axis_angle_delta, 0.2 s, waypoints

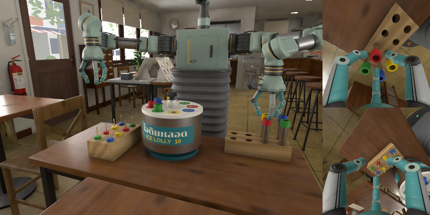R 439 -439 1009, 0 1 -100, -16 99 0, 56, tips 0 -36 147, 31 18 147, -31 18 147. L 414 290 894, 0 0 -100, -51 -86 0, 49, tips 0 33 147, 28 -16 147, -28 -16 147. Base. Camera 1276 108 1129, -93 -26 -25, -27 96 -1

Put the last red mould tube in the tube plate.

right position: 0.0 0.0 0.0; gripper: 5.6; thumb: 0.0 0.0 -0.1; index: 0.0 0.0 0.0; middle: 0.1 0.0 0.0
left position: 0.1 0.0 -2.4; rotation: -0.36 -0.90 0.26 0.1; gripper: 4.5; thumb: 0.0 -0.3 -0.1; index: -0.4 0.2 -0.1; middle: 0.4 0.2 -0.1
base: 0.0 0.0 0.0
